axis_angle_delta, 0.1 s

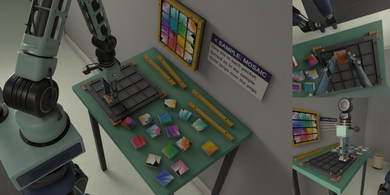R 345 161 56, 0 0 -100, 1 100 0, 46. Base. Camera -58 -628 1035, 39 53 -75, 80 -60 0

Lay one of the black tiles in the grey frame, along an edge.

position: -0.1 0.0 -0.1; rotation: -0.45 -0.54 0.71 0.4; gripper: 3.7
base: 0.0 0.0 0.0
